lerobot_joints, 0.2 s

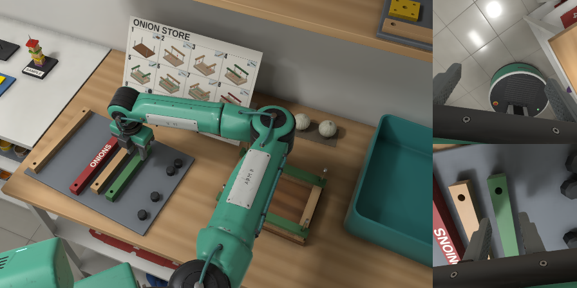R joints 90 50 -95 102 -91 85 104, 588 -265 66, 0 0 -100, -78 -62 1, 36. L joints 101 42 -90 88 98 -97 47, 646 252 211, 0 0 -100, 0 -100 0, 110. Torso joints 614. Base. Camera -114 -180 1060, 52 -25 -81, -40 -91 2
{"right_j1.pos": 89.9, "right_j2.pos": 49.8, "right_j3.pos": -95.4, "right_j4.pos": 102.0, "right_j5.pos": -91.3, "right_j6.pos": 84.9, "right_j7.pos": 103.8, "right_grip.pos": 33, "left_j1.pos": 100.8, "left_j2.pos": 42.2, "left_j3.pos": -90.1, "left_j4.pos": 88.3, "left_j5.pos": 97.7, "left_j6.pos": -97.3, "left_j7.pos": 46.5, "left_grip.pos": 100, "t1.pos": 614.2, "forward.pos": 0.0, "left.pos": 0.0, "turn_left.pos": 0.0}

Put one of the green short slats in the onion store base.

{"right_j1.pos": 89.2, "right_j2.pos": 49.5, "right_j3.pos": -95.7, "right_j4.pos": 102.9, "right_j5.pos": -92.0, "right_j6.pos": 84.2, "right_j7.pos": 105.1, "right_grip.pos": 33, "left_j1.pos": 100.8, "left_j2.pos": 42.2, "left_j3.pos": -90.1, "left_j4.pos": 88.3, "left_j5.pos": 97.7, "left_j6.pos": -97.3, "left_j7.pos": 46.5, "left_grip.pos": 100, "t1.pos": 614.2, "forward.pos": 0.0, "left.pos": -0.2, "turn_left.pos": 0.0}
